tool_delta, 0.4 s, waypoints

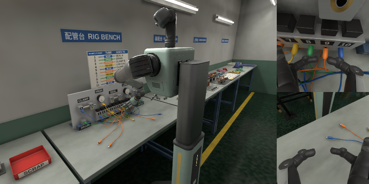R 225 514 1396, 8 73 -68, -96 -12 -24, 36, tips 0 -28 129, 23 103 129, 0 26 130, -23 102 129. L -97 583 1397, -49 75 45, 69 1 73, 20, tips 0 19 129, 23 -103 129, 0 -19 130, -23 -101 130. Base. Camera 637, -1 29 96, 100 2 0

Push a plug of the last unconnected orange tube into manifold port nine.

R500500500500500500499t500500500i500500500m500500500r500501500 L494498500500500500498t500500500i500500500m500502501r500497497 B500500500
